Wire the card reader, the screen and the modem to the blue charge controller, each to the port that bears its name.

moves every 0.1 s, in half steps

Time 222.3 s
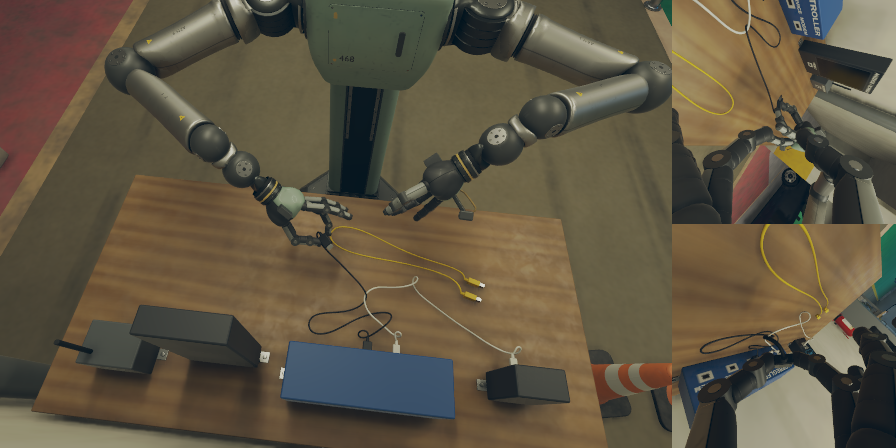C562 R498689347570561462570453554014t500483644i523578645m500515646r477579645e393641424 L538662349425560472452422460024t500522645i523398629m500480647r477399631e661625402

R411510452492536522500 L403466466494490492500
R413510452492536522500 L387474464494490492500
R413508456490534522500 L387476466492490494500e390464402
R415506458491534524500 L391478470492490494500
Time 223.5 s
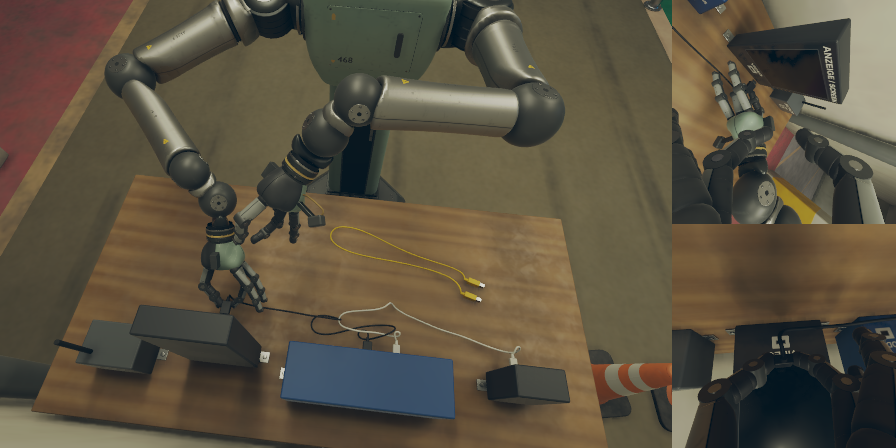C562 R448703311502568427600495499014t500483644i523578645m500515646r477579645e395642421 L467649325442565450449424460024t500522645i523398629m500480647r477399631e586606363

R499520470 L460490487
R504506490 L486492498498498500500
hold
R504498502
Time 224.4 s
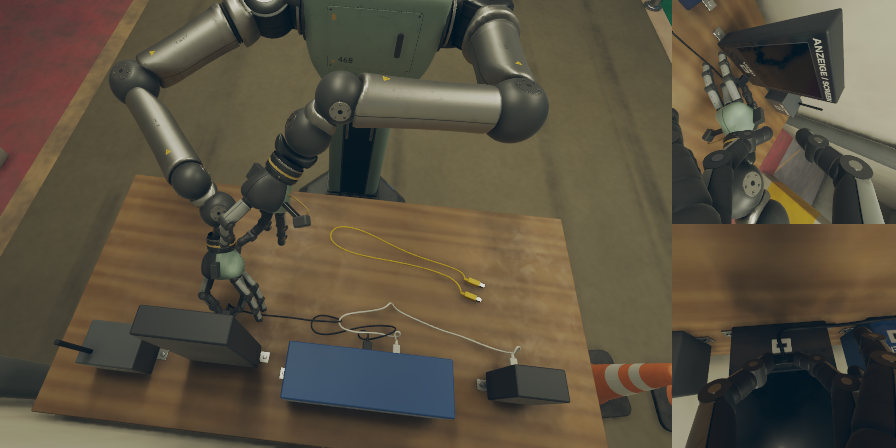C562 R448705308502568426600496498014t500483644i523578645m500515646r477579645e397644418 L463648324443564448449423461024t500522645i523398629m500480647r477399631e578605364

hold
hold
R504496502 L504498500
hold
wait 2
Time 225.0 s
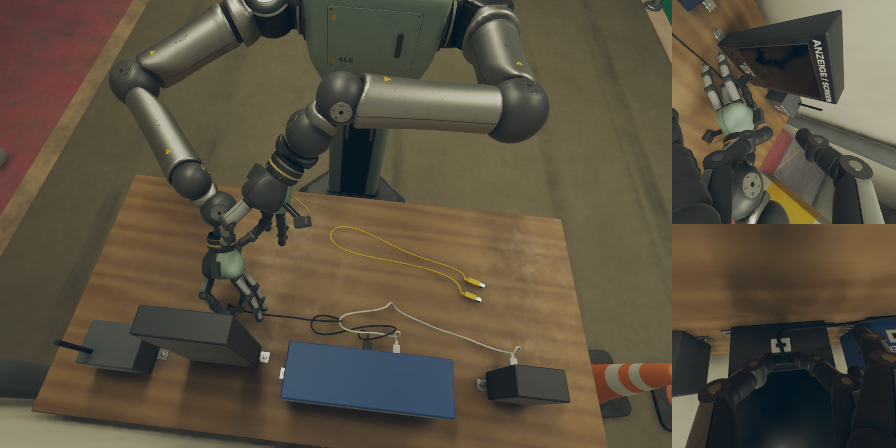C562 R448704308502568426600496498014t500483644i523578645m500515646r477579645e397643418 L463648324443564448449423460024t500522645i523398629m500480647r477399631e579605364

R502506500t500532482m500454466
R502514498t500534480m500452463r500499500
R502520498
R502524496m500452462
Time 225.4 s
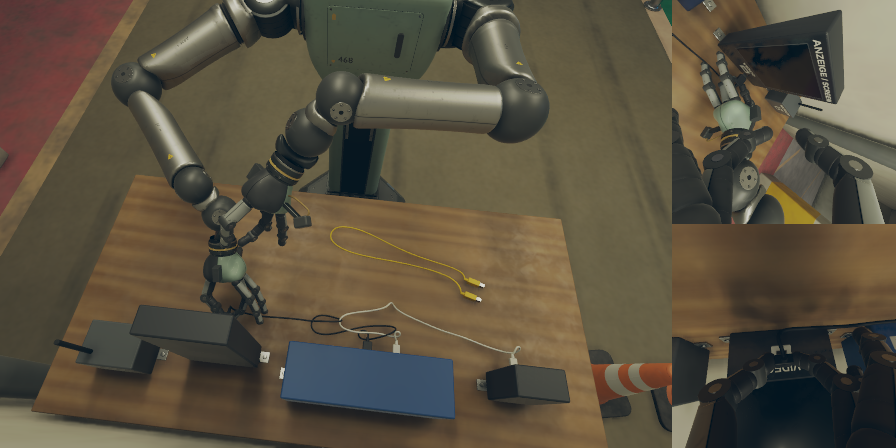C562 R448708307502568426600495498014t500483644i523578645m500515645r477577645e397645418 L463648324443564448449423460024t500522645i523398629m500480647r477399631e579605364

R502524494500498502500
R502522492
R502512490500500500500
R502502488e508496486
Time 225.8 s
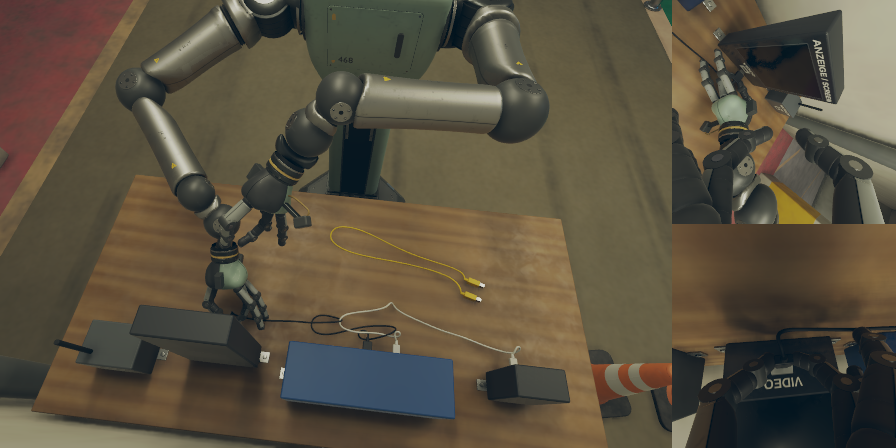C562 R448713305502568427600496499014t500483644i523578645m500515645r477577645e399647417 L463648324444564448449423460024t500522645i523398629m500480647r477399631e579605364

R502496492e506494488
hold
hold
hold
R498496502
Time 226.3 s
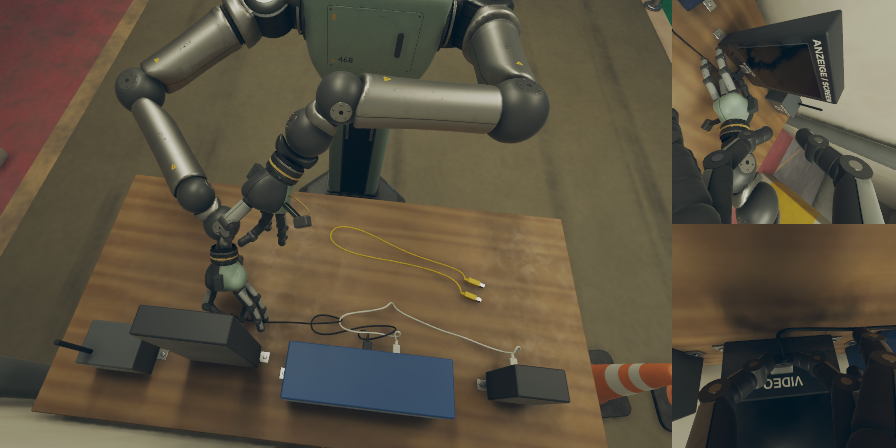C562 R448712304502568427600496499014t500483644i523578645m500515645r477577645e399646415 L463648324443564448449423460024t500522645i523398629m500480647r477399631e579605364

R498496502
R498496502
hold
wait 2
R504498500
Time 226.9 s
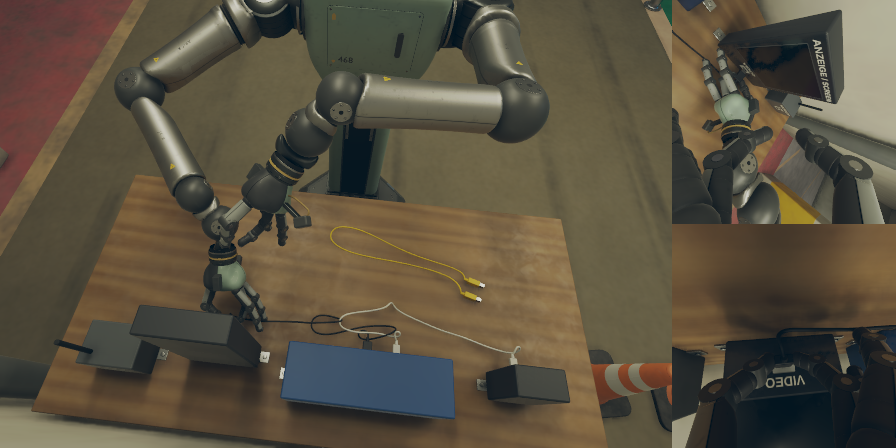C562 R448712304502568427600496499014t500483644i523578645m500515645r477577645e399646416 L463648324443564448449423460024t500522645i523398629m500480647r477399631e579605364

R504498498
R502498496
R502496492
R500496488
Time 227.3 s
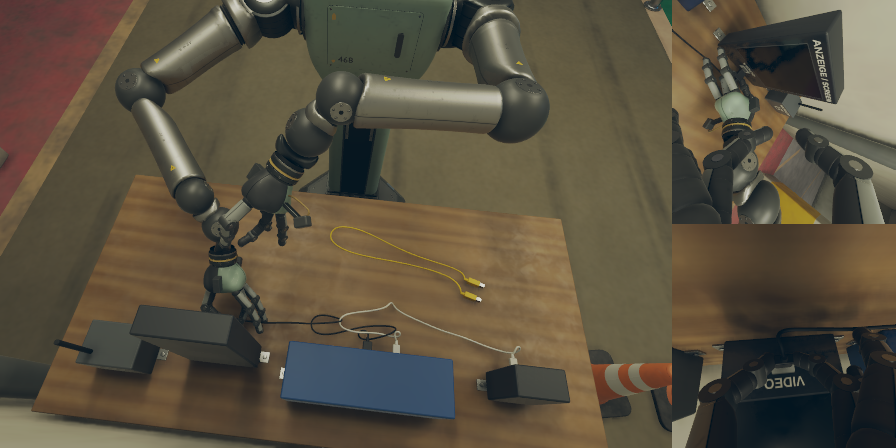C562 R448712303502568427600496499014t500483644i523578645m500515645r477577645e400646415 L463648324443564448449423461024t500522645i523398629m500480647r477399631e579605364

R500494486
R500494488
hold
hold
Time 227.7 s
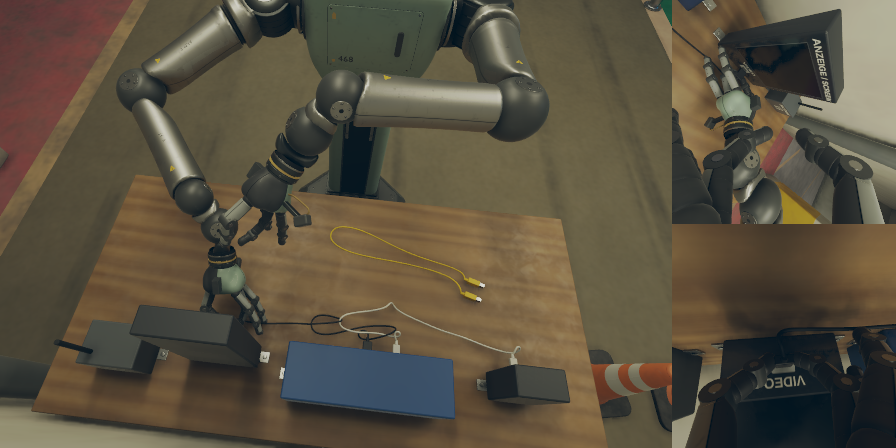C562 R448712302502568427600496499014t500484643i523578645m500515645r477577645e400646414 L463647324443564448449423461024t500522645i523398629m500480647r477399631e579605364

R500494486
R498494482
R498494478
R497492476
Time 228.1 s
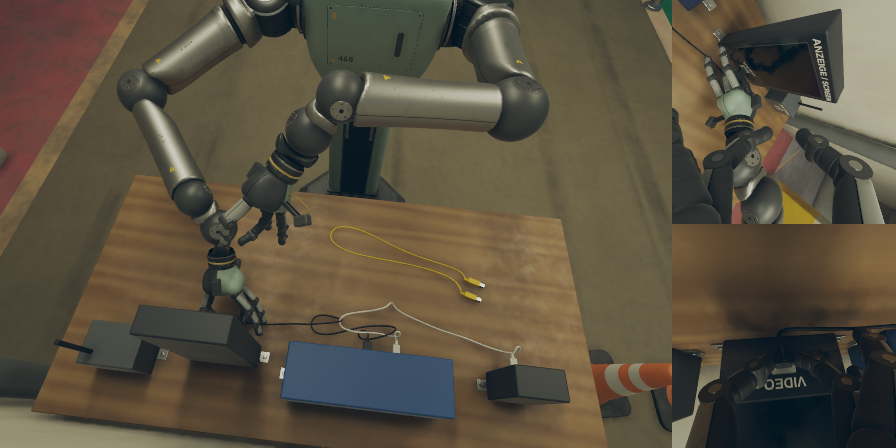C562 R448713301502569427600496500013t500484643i523578645m500515645r477577645e401646414 L463647325443564448449423461024t500522645i523398629m500480647r477399631e579605364

hold
hold
hold
R500492486
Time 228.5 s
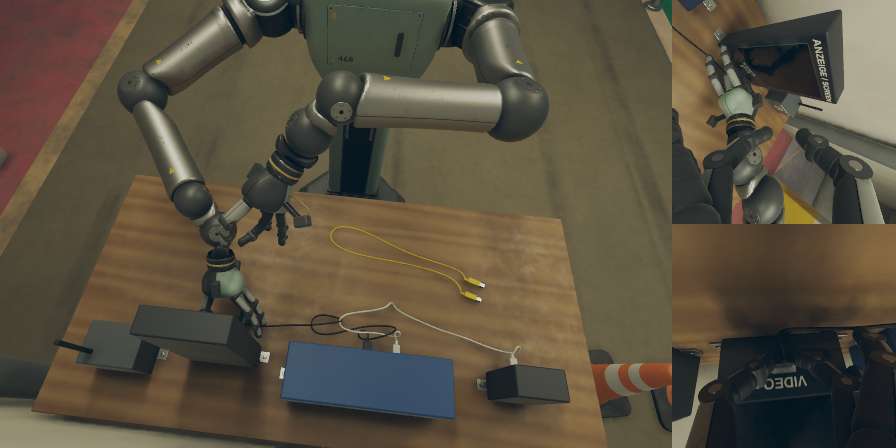C562 R448712300502569427600496500013t500484643i523578645m500515645r477577645e401646413 L463647324443564448449423461024t500522645i523398629m500480647r477399631e579605364

hold
R500494490
R502494496
R502496502
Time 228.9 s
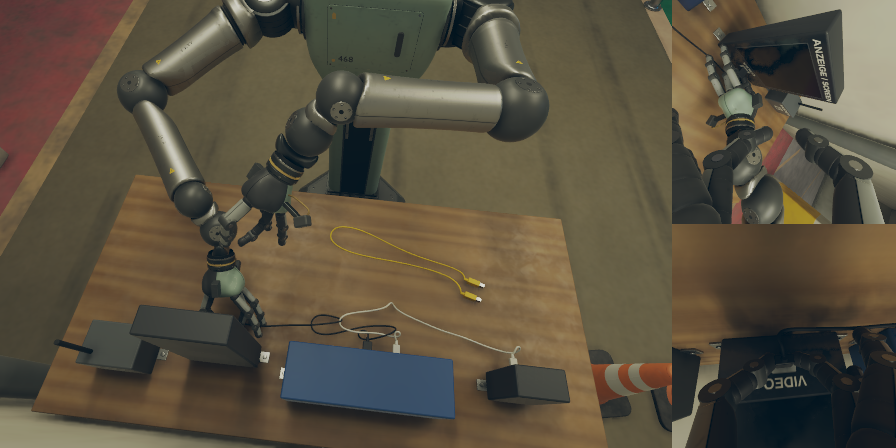C562 R448712301502568427600496499013t500484643i523578645m500515645r477577645e401647413 L463648324443564448449423460024t500522645i523398629m500480647r477399631e579605364

R504496506
R504496506
hold
hold
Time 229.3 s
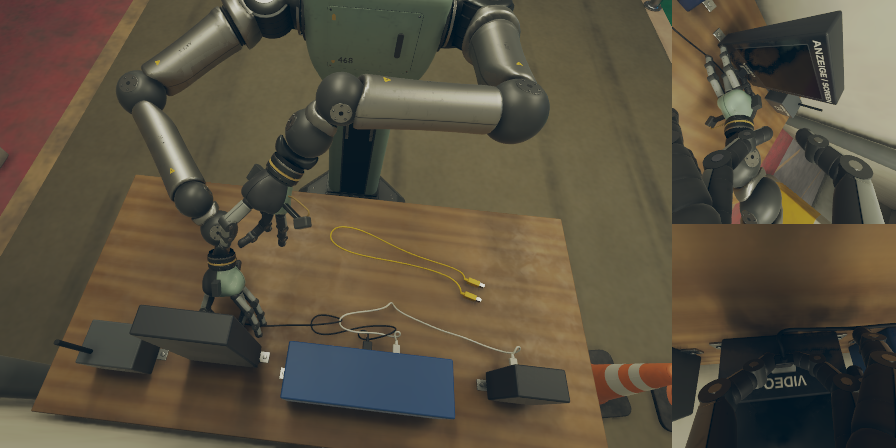C562 R448712301502568427600496499014t500484643i523578645m500515645r477577645e400647414 L463648324444564448449424460024t500522645i523398629m500480647r477399631e579605364

Rt500531483i500502499m500455468r500503499 L532508501506498500500
Rt500517492i500512494m500473485r500511494 L564522499512498498500
Rt500499500i500516491m500498499r500516491 L592536496516496498500
R504496508t500492501i500519488m500508501r500518489 L608544496520494498500
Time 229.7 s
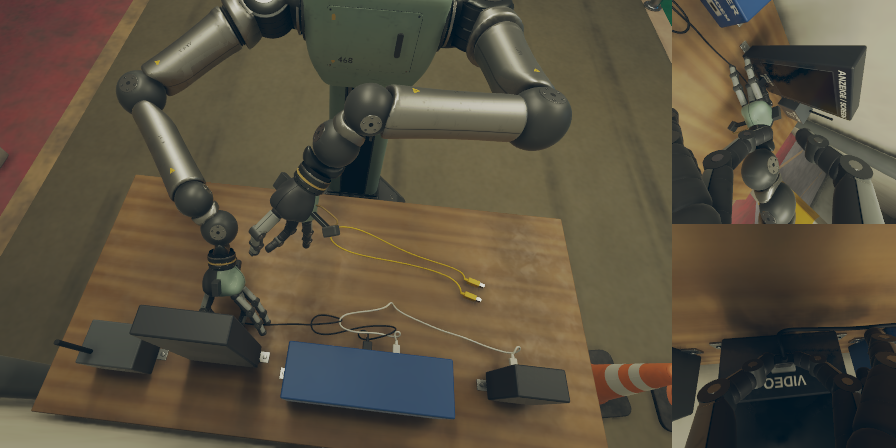C562 R448712301502568427600496499017t500481644i523589639m500516646r477589639e400647414 L478654323446570453450428452024t500522645i523398629m500480647r477399631e589608363

R502486520t500492502i500515489m500509501r500516489 L612546496522494496500
R501474534t500493501i500510492m500509501r500510492 L614548496524496495500
R501464546500498498500t500496501m500504501 L612546498524496495500e586520514
R503460554502496496500t500499500i500503498m500501500r500502498 L610546498522494496500
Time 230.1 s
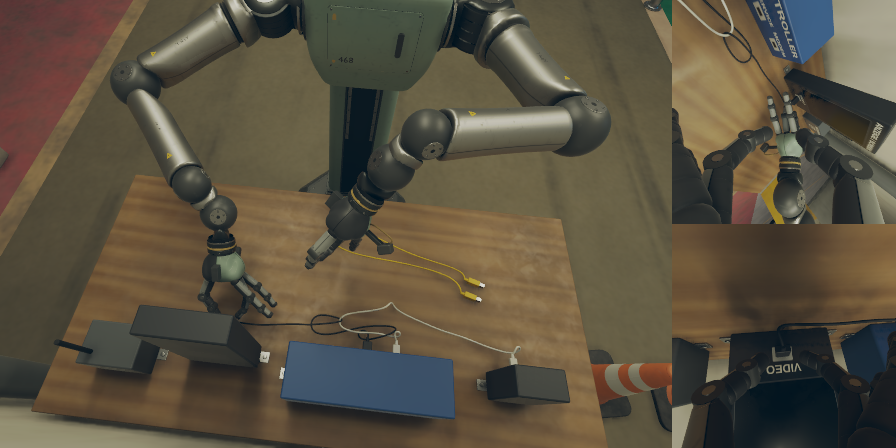C562 R448707309503568427600495500032t500475645i523602629m500524647r477600632e397644419 L503665322449578464450439438024t500522645i523398629m500480647r477399631e609613365

R507458558502488492500m500499500r500504497 L612546496522494496500
R511464558504480486500r500503497 L612546496524494495500
R513468556506476482500 L612546496524494495500
R515470554508474478500 L612548496522494496500
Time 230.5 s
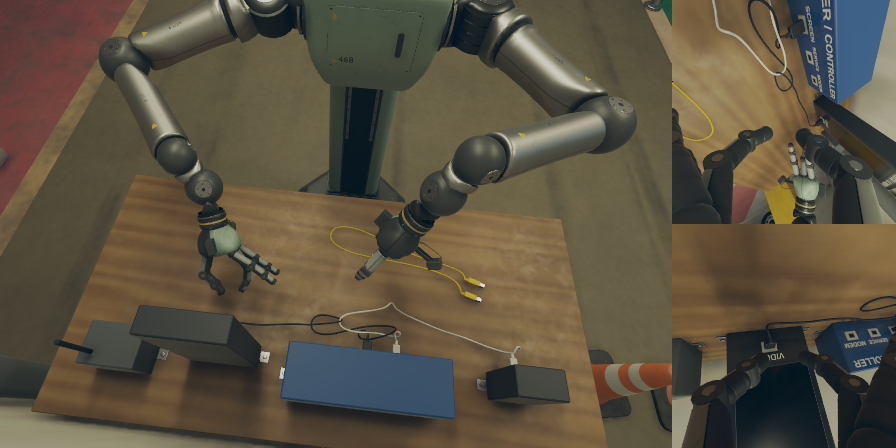C562 R451699321522569431598484514031t500475645i523603629m500523647r477602630e390639430 L528676321453585476451453426024t500522645i523398629m500480647r477399631e625618370

R515472552508472478500 L612546496522494498500
R515472552508472478500 L612546494524494497500
R517472550506472478500 L610546494522496496500
R515474550506472478500 L612548496522496496500
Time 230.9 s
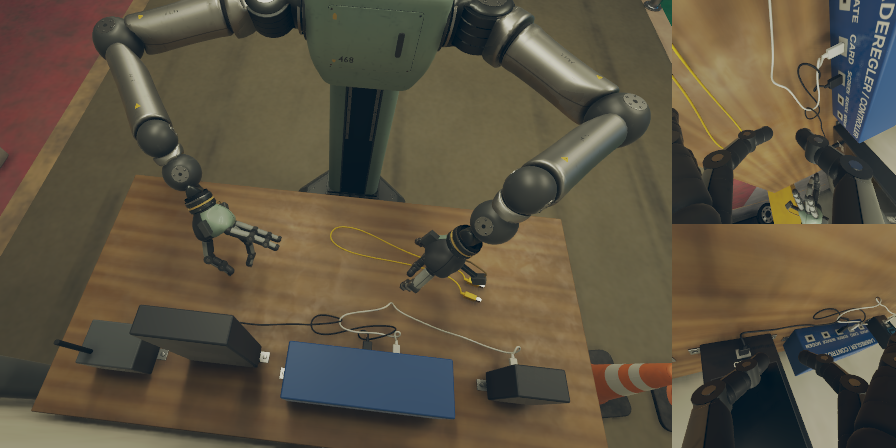C562 R455693333546566441589467533031t500475645i523603629m500523647r477602629e386634440 L552686320456589489454467418024t500522645i523398629m500480647r477399631e637622377

R513474552508472480500 L612546496522494496500
R515472552508472478500 L612548496524494495500e516496514
R517472552508472478500 L612548496524494495500e508484506
R515474552506472478500 L612546496522494496500e502480502
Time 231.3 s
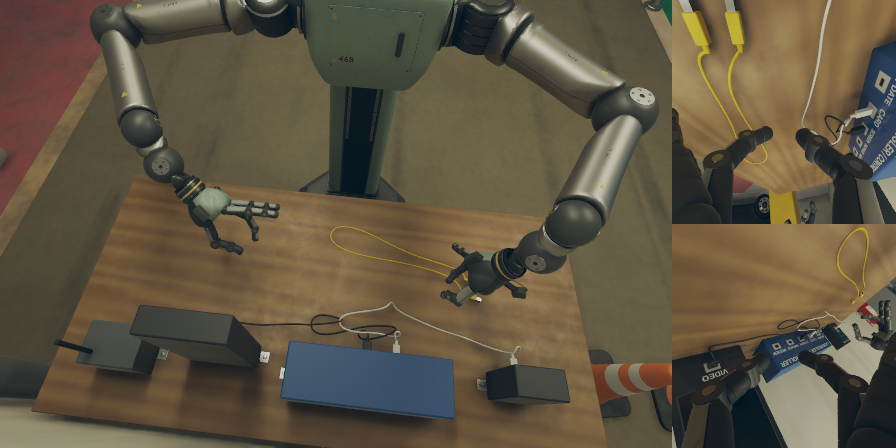C562 R458687344567560457573452548031t500475645i523603629m500523647r477602629e385631446 L577697319458591504457484411024t500522645i523398629m500480647r477399631e643622381

R515474550506472478500 L608548498522494496500e492482492
R515476550508472480500 L606546496522494496500e476484483
R513476540506478484500 L588536494516496496500e474482479
R511484528504484488500 L562526497512496496500e474488479
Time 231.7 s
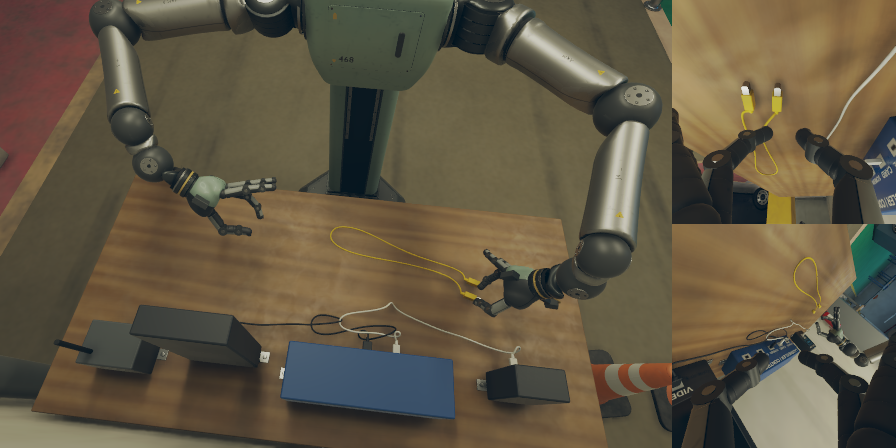C562 R461682354581551473557441557031t500475645i523603629m500523647r477602629e384630449 L598706318460591515460498408024t500522645i523398629m500480647r477399631e640618379

R506492518502490492500 L532512501
hold
L500498504
hold
